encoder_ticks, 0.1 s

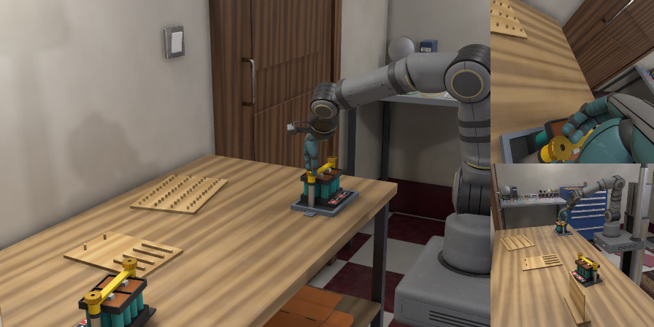R joints 82 -17 81 115 -19 49 68, 452 -34 107, 0 0 -100, 56 -83 0, 29, tips 12 18 104, 20 60 105, 5 60 105. Torso joints 424. Base. Camera -134 1259 573, 49 -82 -30, -86 -51 -3
2977,1855,2971,3354,1837,2602,2824,29,12,18,104,20,60,105,5,60,105,424,0,0,2048

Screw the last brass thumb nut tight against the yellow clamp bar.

2666,1895,2620,3439,1938,2427,2426,31,12,17,104,20,61,105,5,61,105,423,0,0,2048
